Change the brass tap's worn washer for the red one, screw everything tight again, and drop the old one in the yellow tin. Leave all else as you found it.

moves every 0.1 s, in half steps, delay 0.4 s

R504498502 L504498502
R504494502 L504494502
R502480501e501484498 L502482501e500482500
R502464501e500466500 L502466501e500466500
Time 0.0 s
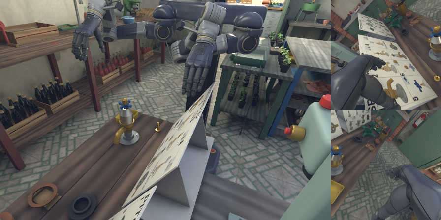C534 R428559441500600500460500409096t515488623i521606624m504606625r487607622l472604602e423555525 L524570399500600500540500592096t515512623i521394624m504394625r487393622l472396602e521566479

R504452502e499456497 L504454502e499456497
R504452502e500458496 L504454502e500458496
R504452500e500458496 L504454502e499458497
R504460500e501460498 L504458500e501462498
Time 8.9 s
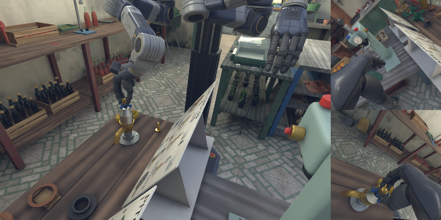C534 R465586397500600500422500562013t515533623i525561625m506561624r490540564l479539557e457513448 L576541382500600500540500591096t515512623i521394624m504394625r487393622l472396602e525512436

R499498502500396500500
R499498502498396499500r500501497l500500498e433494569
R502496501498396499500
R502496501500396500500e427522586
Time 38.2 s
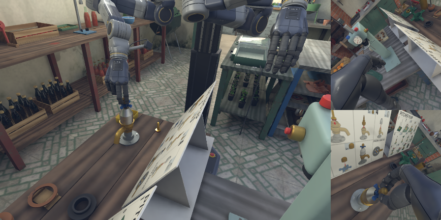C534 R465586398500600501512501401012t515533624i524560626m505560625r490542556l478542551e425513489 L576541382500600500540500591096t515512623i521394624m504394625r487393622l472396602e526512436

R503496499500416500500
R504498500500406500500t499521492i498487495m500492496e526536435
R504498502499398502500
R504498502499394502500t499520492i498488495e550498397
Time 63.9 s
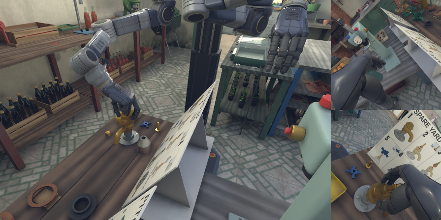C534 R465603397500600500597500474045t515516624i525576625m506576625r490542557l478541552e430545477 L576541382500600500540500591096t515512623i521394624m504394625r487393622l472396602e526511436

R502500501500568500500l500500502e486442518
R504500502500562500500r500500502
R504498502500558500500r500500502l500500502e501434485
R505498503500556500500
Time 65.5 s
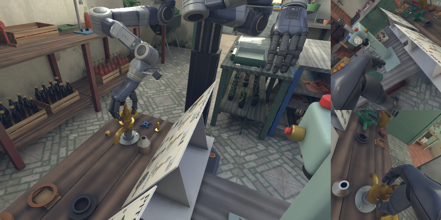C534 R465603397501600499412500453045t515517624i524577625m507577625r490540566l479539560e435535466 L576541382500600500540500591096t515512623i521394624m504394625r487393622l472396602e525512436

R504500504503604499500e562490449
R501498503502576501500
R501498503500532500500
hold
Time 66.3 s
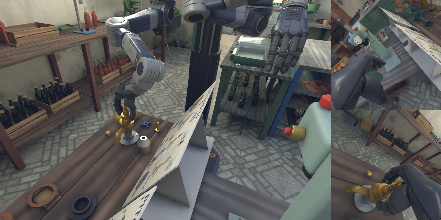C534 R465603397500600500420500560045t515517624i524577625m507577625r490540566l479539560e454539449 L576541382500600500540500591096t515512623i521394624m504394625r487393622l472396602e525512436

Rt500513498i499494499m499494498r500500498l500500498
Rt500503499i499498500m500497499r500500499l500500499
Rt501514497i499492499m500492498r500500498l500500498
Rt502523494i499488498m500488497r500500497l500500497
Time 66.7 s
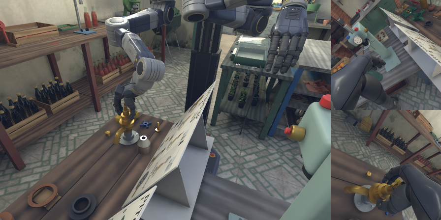C534 R465603398500600500420500560037t515521624i524572625m507573625r490540566l479539560e454539449 L576541382500600500540500591096t515512623i521394624m504394625r487393622l472396602e526512436

Rt502528492i499486497m499486496
Rr500500497
R499498502500472500500t503528491i499486497m499486496r500500497l501501498e487486507
R499498502500430500500l501501498
R499498502498406499500t502524493i499488497m500489496r500500497l501501498e452468532
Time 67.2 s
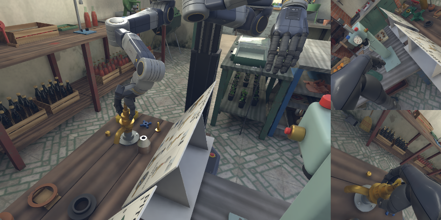C534 R465603398500600500420500560032t515523624i524571625m506570625r490540563l479539556e454539449 L576541382500600500540500591096t515512623i521394624m504394625r487393622l472396602e526512436

R499498502498398499500t502521494i498490497m500490496l500500498
R500498500500396500500t502524493i498488497m500489496r500501497l500500498
R500498500500396500500t502527492i498487497m500488496e443470559
R500498500498398499500t502529491i499486497l500501499e443464568
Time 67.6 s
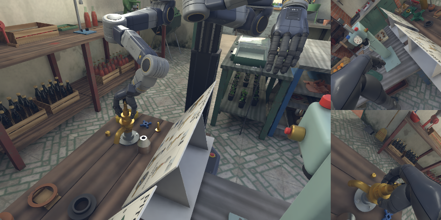C534 R465603398500600500402500520032t515523624i524570625m506570625r490540560l479540554e447534453 L576541382500600500540500591096t515512623i521394624m504394625r487393622l472396602e526512436

R502498501498398499500t502526492i499488497m500489496r499501499l500501499
R502498501498396499500t502529491i499486497m500488496e450470580
R502498501498396499500t502528491i499486496r499501499l500501499
R502496501500410500500r500502499
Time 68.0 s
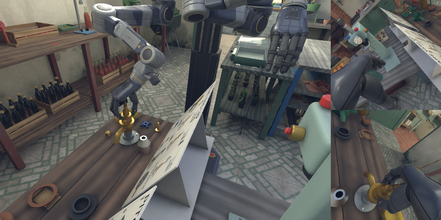C534 R465603398500600500412500453032t515523624i523570625m506569625r490541557l479540552e438529462 L576541382500600500540500591096t515512623i521394624m504394625r487393622l472396602e526512436

R504498500500430500500e493462528
R504498500499444497500
R504496502499448497500t501525492i498487497m500489496e504466506
R504496502498450499500t501520495i499490498m500491497
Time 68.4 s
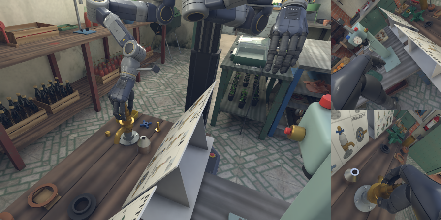C534 R465603398499600501477500403032t516524624i524571625m506570625r490542556l478542551e426521481 L576541382500600500541500591096t515512623i521394624m504394625r487393622l472396602e525511436

R503496499500452500500t501521494i499489497m500490497
R503496499500454500500t501524493i499487497m500488496e483572520
R504496500498452499500t501528491i498486496m500487495e481600529
R504496500498448499500e494608517
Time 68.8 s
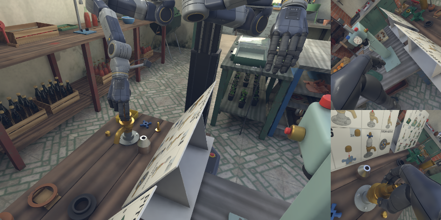C534 R465603398500600500514500401032t515524624i523571625m506570625r490543556l478542551e426514483 L576541382500600500540500591096t515512623i521394624m504394625r487393622l472396602e525511436

R504494500499434502500e509618500
R504494500499422502500e524608474
R502496501500410500500
R502496501500400500500
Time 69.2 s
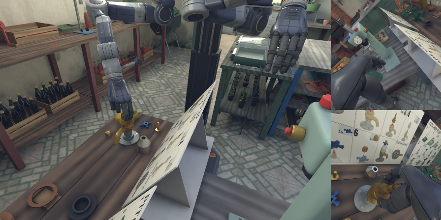C534 R465603398500600500548500412032t515523624i523570625m506570625r490543556l478542551e423526488 L575541382500600500540500591096t515512623i521394624m504394625r487393622l472396602e525511436

R504496502500396500500e548492401
R504496502500396500500
R504494502499426502500
R504494502499468502500
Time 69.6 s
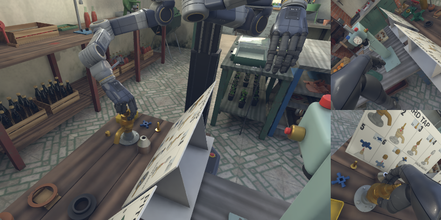C534 R464603398500600500590500456032t516524624i523571625m506570625r490543556l478542551e427546484 L576541382500600500540500591096t515512623i521394624m504394625r487393622l472396602e526512436

hold
hold
R503496504502498501500t500525492i499487497m500489496
R503496504502496501500t500512498i500494499m500495499
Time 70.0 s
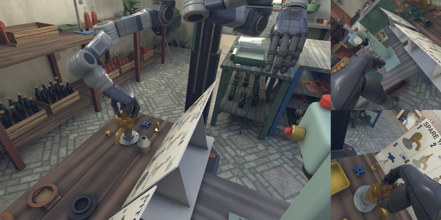C534 R465603397501600499599500516032t516523624i523571625m506570625r490543556l478542551e437545466 L576541382500600500540500591096t515512623i521394624m504394625r487393622l472396602e525511436

R504496502500502500500t501500500i500501500m500501500
R504496502500518500500t500498500i500502500m500502500
R501496503499552502500t500498500i499503500m500503500e467506548
R501498503499586502500t500498500i500504500m500504500
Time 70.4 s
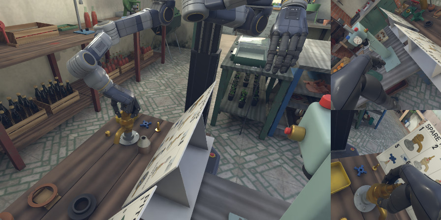C534 R465603398500600500598500518032t515523624i523571625m506570625r490543556l478542551e438544465 L576541382500600500540500591096t515512623i521394624m504394625r487393622l472396602e525511436

R500500504500600500500t500496500i500505500m500505500r500499502l500499501e451510592
R501498503501602498500r500498506l501498505
R502498501500594500500t500498500i500501500r500498504l500498504
R502498501498584499500r500497504l501498504e477474549
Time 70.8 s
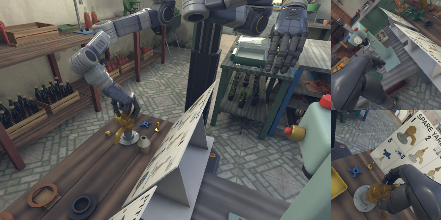C534 R465602397499600500598501482039t515520625i523574625m506573625r490543556l478542551e432546475 L576541382500600500540500591096t515512623i521394624m504394625r487393622l472396602e526511436

R502500501498578499500r500498504l500499504
R504500502500572500500l501499504e490470515
R505498503500568500500l500500503
R504498502500568500500r500500502
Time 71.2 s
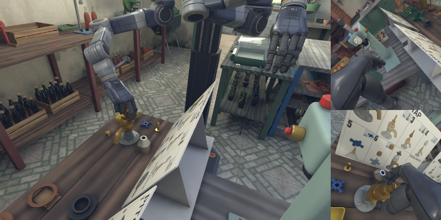C534 R465602398499600501568501427045t515517625i523577625m506577625r490541560l478540555e426546487 L576541382500600500540500591096t515512623i521394624m504394625r487393622l472396602e526512436

R504500502500570500500l500500501
R502500501500574500500r500501501
R500498500500582500500r500501501
R500498500500594500500e530530437
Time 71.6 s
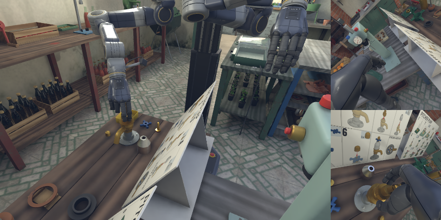C534 R465603398500600500515500401045t515517625i523577625m506577625r490539564l478539559e423538491 L576541382500600500540500591096t515512623i521394624m504394625r487393622l472396602e526512436

R503500499502602501500
R503500499501604503500e552526410
R502500501502604501500
R501500503502604501500e566522419
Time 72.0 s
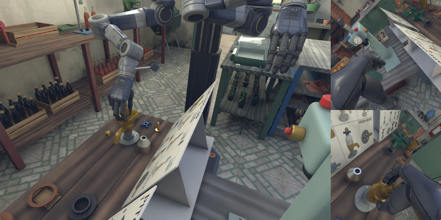C534 R465602398501600500463500407045t515517625i523577625m506577625r490540566l479539560e425542487 L576541382500600500540500591096t515512623i521394624m504394625r487393622l472396602e525512436

R502502505504604502500
R502502505504604502500e567502431
R504502506503604499500e559468431
R504498502503604499500e551448443
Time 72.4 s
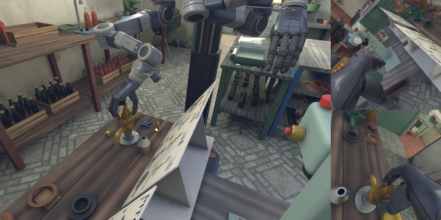C534 R465602397501600499408500460045t515517625i523577625m506577625r490540566l479539560e436548469 L576541382500600500540500591096t515512623i521394624m504394625r487393622l472396602e525512436

R502496501500580500500e541462458
R502496501500538500500
hold
R500500504500500500500
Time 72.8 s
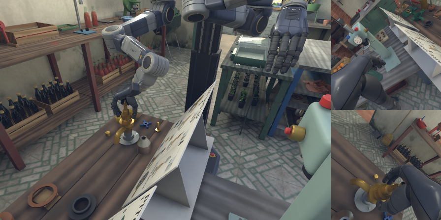C534 R465603398500600500407500537045t515517625i523577625m506577625r490540566l479539560e449547455 L576541382500600500540500591096t515512623i521394624m504394625r487393622l472396602e525512436

hold
hold
hold
Rt500505500i501496500m500496500
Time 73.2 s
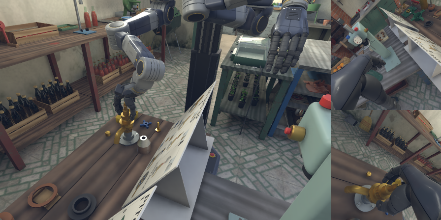C534 R465603398500600500421500561045t515517625i523577625m506577625r490540566l479539560e454542450 L576541382500600500540500591096t515512623i521394624m504394625r487393622l472396602e525511436

Rt500508500i501492500m500492500
Rt500508499i500496500m500496499r500500499l500500499
Rt500503500i500497500m500498500r499500500l501500500
Rt500507498i499496499m500496499
Rt501517496i499491498m500491498r500500498l500501498
Rt502527491i498486496m500486495r500500497l501500497
